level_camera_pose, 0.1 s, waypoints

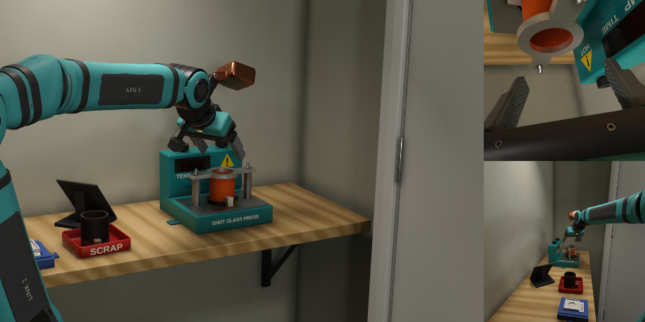R -38 412 1720, 33 72 61, -87 -3 50, 86. Camera 573, 0 25 97, 100 -2 0
R491603680533572561413497550086

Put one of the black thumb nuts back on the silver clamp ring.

R487599684527586543421495561086
